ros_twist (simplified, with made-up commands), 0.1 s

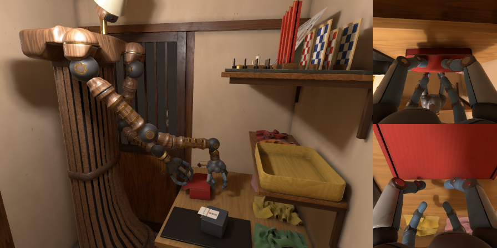R 730 113 897, 18 1 -98, 64 75 13, 70, tips 0 -45 179, 45 0 179, 0 44 179, -45 0 179. L 523 106 907, 77 5 -64, -50 67 -54, 54, tips 0 36 178, 37 0 179, 0 -38 179, -38 0 179. Base. Camera 814 -1074 1624, -25 93 -26, 97 26 2

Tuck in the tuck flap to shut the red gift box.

right_twist: {linear: {x: 0.000, y: 0.000, z: 0.000}, angular: {x: 0.00, y: 0.00, z: 0.00}}
right_gripper: {position: 0.070}
right_thumb: {thumb_x: 0.000, thumb_y: 0.000, thumb_z: 0.000}
right_index: {index_x: 0.000, index_y: 0.000, index_z: 0.000}
right_middle: {middle_x: 0.000, middle_y: 0.000, middle_z: 0.000}
right_ring: {ring_x: 0.000, ring_y: 0.000, ring_z: 0.000}
left_twist: {linear: {x: 0.047, y: 0.004, z: -0.041}, angular: {x: 0.00, y: 0.00, z: 0.00}}
left_gripper: {position: 0.057}
left_thumb: {thumb_x: 0.000, thumb_y: 0.000, thumb_z: 0.000}
left_index: {index_x: 0.000, index_y: 0.000, index_z: 0.000}
left_middle: {middle_x: 0.000, middle_y: 0.000, middle_z: 0.000}
left_ring: {ring_x: 0.000, ring_y: 0.000, ring_z: 0.000}
cmd_vel: {linear: {x: 0.000, y: 0.000}, angular: {z: 0.00}}
